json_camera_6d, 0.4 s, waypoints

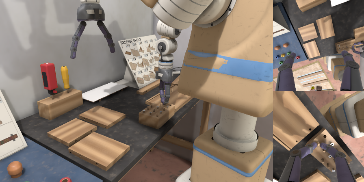R 119 43 922, 0 93 35, 20 35 -92, 7, tips 0 -12 146, 0 12 147. L -142 -131 705, 0 94 35, 76 -23 61, 126, tips 0 75 146, 0 -74 147. Base. Camera 430, 0 -93 -36
{"right": {"position": [0.119, 0.043, 0.922], "rotation": [0.979, -0.074, 0.191, 0.205, 0.347, -0.915], "gripper": 0.007, "thumb": [0.000, -0.012, 0.146], "index": [0.000, 0.012, 0.147]}, "left": {"position": [-0.142, -0.131, 0.705], "rotation": [-0.653, -0.268, 0.708, 0.757, -0.231, 0.611], "gripper": 0.126, "thumb": [0.000, 0.075, 0.146], "index": [0.000, -0.074, 0.147]}, "base": [0.000, 0.000, 0.000]}

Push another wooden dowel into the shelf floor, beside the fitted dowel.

{"right": {"position": [0.119, 0.043, 0.921], "rotation": [0.978, -0.074, 0.193, 0.207, 0.347, -0.915], "gripper": 0.001, "thumb": [0.000, -0.011, 0.146], "index": [0.000, 0.006, 0.146]}, "left": {"position": [-0.142, -0.131, 0.705], "rotation": [-0.653, -0.266, 0.709, 0.757, -0.229, 0.612], "gripper": 0.126, "thumb": [0.000, 0.075, 0.146], "index": [0.000, -0.074, 0.147]}, "base": [0.000, 0.000, 0.000]}
